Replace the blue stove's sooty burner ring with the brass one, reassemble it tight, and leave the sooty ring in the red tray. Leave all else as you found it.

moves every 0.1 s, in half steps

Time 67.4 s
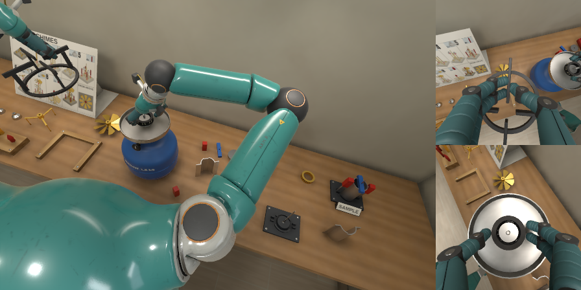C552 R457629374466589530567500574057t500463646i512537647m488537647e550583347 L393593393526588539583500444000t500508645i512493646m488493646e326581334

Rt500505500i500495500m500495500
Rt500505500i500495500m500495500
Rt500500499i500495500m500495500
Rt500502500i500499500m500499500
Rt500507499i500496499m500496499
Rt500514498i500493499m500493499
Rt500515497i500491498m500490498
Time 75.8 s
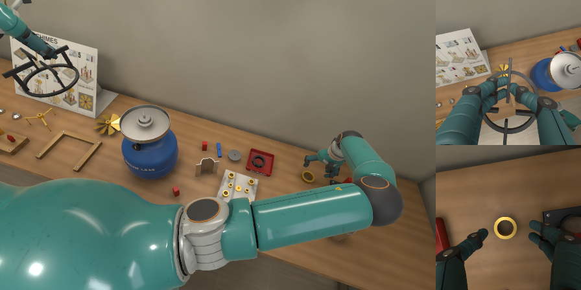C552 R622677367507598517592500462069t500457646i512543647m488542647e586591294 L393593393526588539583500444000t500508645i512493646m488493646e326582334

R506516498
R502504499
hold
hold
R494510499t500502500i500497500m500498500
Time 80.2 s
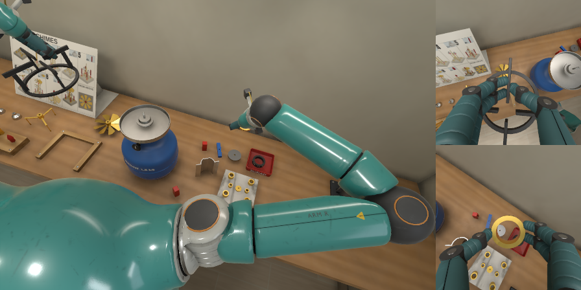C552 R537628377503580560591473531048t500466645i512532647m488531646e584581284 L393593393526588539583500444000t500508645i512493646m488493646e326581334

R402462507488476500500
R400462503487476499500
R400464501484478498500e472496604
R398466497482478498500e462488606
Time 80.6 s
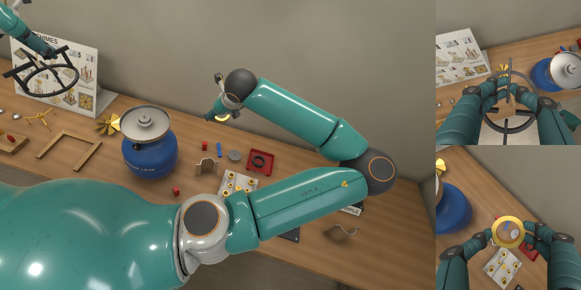C552 R515620378494586550584477549048t500466645i512532647m488531646e581582305 L393593393526588539583500444000t500508645i512493646m488493646e326581334

R399468494481476496500e450486606
R397474495479476497500e441486603
R397480495480476499500
R396488494482478498500
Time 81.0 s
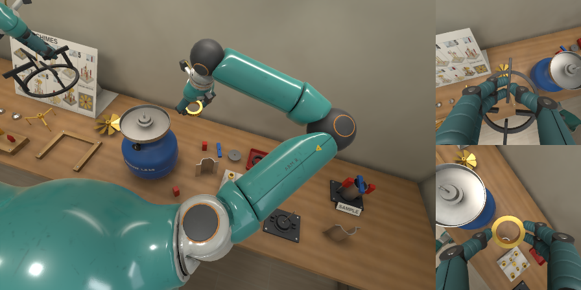C552 R492615377488593535573484566048t500466645i512532647m488531646e569579327 L393593393526588539583500444000t500508645i512493646m488493646e326582335

R394490495482478498500
R391498494479476497500
R394500495480476499500
R399502494482478498500e408490557
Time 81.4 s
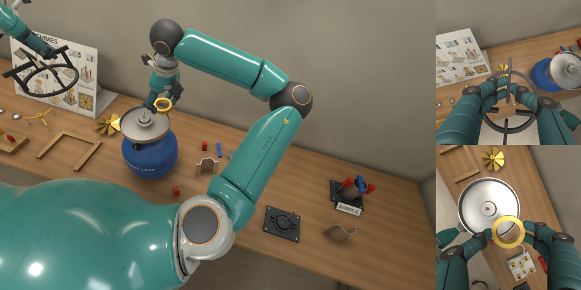C552 R469615376486597518560494579048t500466645i512532647m488531646e550577345 L393593393526588539583500444000t500508645i512493646m488493646e326582335

R409500495484482498500
R434500498490486499500
R460502497493492500500
R483498499
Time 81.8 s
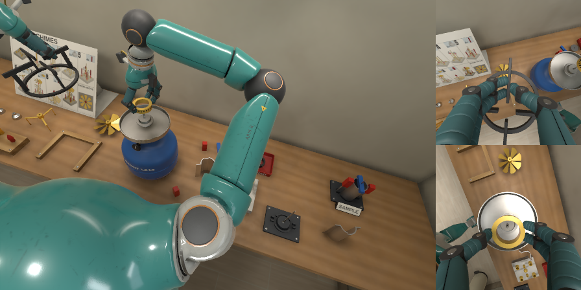C552 R456615375486599509553500585048t500466645i512532647m488531646e536576352 L393593393526588539583500444000t500508645i512493646m488493646e326581334

R496498498500498500500
hold
hold
R502514499
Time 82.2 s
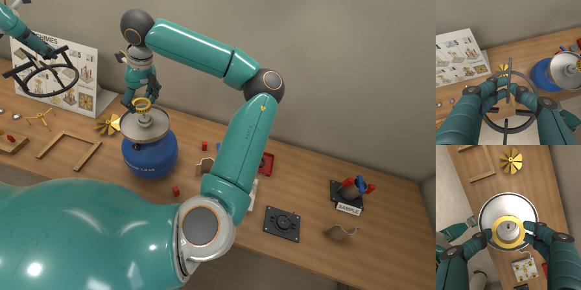C552 R456615375485598509553500585048t500466645i512532647m488531646e535576353 L393593393526588539583500444000t500508645i512493646m488493646e326581334

R501530497
R501542497
R501544497
R501538497
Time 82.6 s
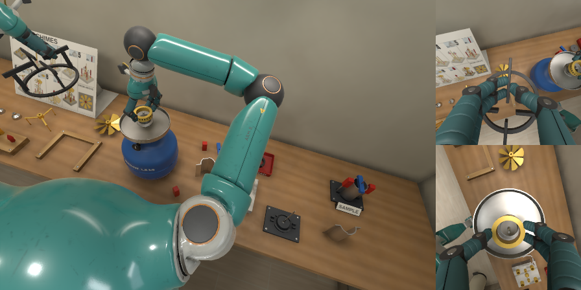C552 R456624374486599509553500585048t500466645i512532647m488531646e536580354 L393593393526588539583500444000t500508645i512493646m488493646e326581334

R500528500
R500520500
R500516500t500510498i500492499m500492499
R500508500498502501500t500503500i500497500m500497500
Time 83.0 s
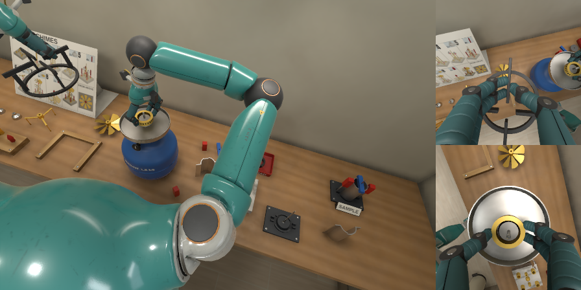C552 R456628374485598510553500585048t500466645i512532647m488531646e537583354 L393593393526588539583500444000t500508645i512493646m488493646e326581334

Rt500499500i500501500m500501500
Rt500498500i500502500m500502500
Rt500497500i500503500m500503500
Rt500496500i500504500m500504500
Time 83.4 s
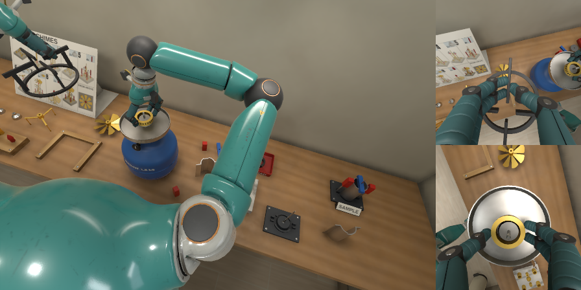C552 R456629374485599509553500585054t500463645i512534647m488534647e537583354 L393593393526588539583500444000t500508645i512493646m488493646e326581334

Rt500491500i500509500m500510500
Rt500494500
hold
R500498500
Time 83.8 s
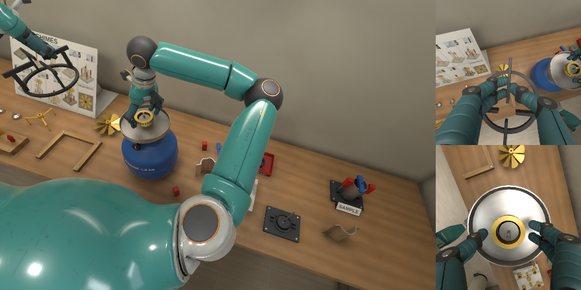C552 R456629374485599509553500585069t500456645i512542647m488542647e537583354 L393593393526588539583500444000t500508645i512493646m488493646e326581334

R500488500
R502472499
R503452501
R510440501503500501500e501464487
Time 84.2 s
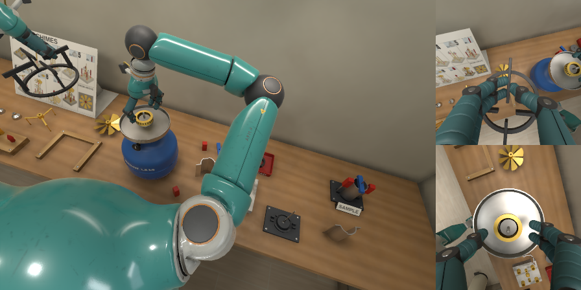C552 R457621374485598509553500585069t500456645i512543647m488543647e537581354 L393593393526588539583500444000t500508645i512493646m488493646e326581334

R539452505512502500500
R573470510518502498500
R596486512521502499500
R604494513523502499500
